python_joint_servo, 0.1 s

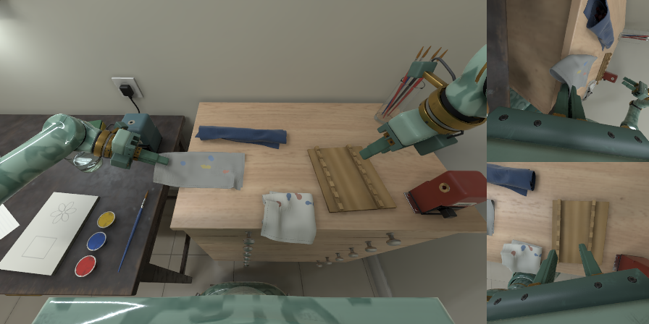R joints 120 75 -101 134 119 -96 69, 415 -284 980, 24 10 -97, 34 -94 -1, 40. L joints 42 60 -40 97 141 -80 35, 468 228 861, 0 -84 -55, 0 -55 84, 3. Torso joints 258. Base. Head 0 55. Camera 172 0 1282, 57 0 -82, 0 -100 0
right.servo_j([2.099, 1.311, -1.760, 2.347, 2.075, -1.677, 1.208])
right.gripper.move(0.040)
left.servo_j([0.728, 1.042, -0.701, 1.693, 2.469, -1.398, 0.614])
left.gripper.move(0.003)
torso.move(0.258)
base.move(0.000, 0.000, 0.000)
head.move(0.001, 0.958)

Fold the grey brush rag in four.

left.servo_j([0.808, 1.077, -0.739, 1.761, 2.390, -1.422, 0.747])
